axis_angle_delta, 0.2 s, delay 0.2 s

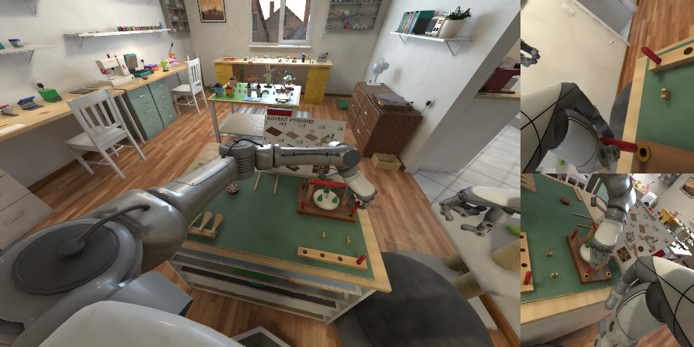R 604 -303 240, 0 0 -100, 52 85 0, 6, tips 17 35 123, 18 67 124, 7 47 80, -11 44 71. L 683 -95 114, 28 -19 -94, 48 88 -4, 1, tips 17 -39 134, 17 -64 135, 7 -49 68, -11 -47 60. Base. Camera 131 37 648, 66 35 -66, 47 -88 0

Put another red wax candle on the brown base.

right position: -0.1 0.0 0.0; gripper: 0.6; thumb: 0.0 0.1 0.0; index: 0.0 -0.1 0.0; middle: 0.0 0.0 0.0; ring: 0.0 0.0 0.0
left position: 0.2 0.0 -1.5; rotation: -0.03 -0.72 0.69 1.1; gripper: 0.0; thumb: 0.1 -1.2 -0.4; index: 0.2 1.2 -0.5; middle: 0.0 0.1 0.0; ring: 0.0 0.1 0.0
base: 0.0 0.0 0.0
